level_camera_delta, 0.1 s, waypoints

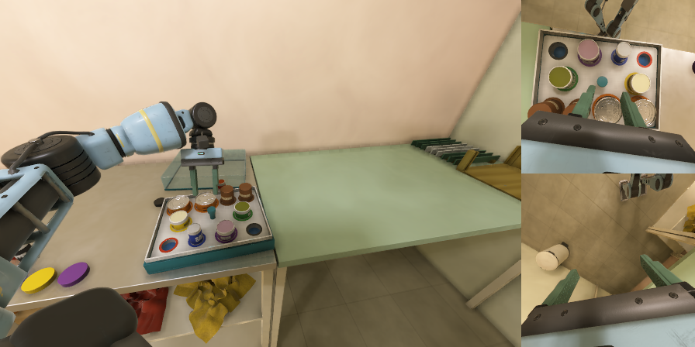R 422 113 -93, 0 100 0, -87 0 49, 110. L -159 328 427, 4 89 -46, -100 0 -8, 46. Base. Head 30 32. Camera 449, 0 53 85, 100 0 0

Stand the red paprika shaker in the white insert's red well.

R500500500500500500500 L509508554526500502500 B500499500 E497499
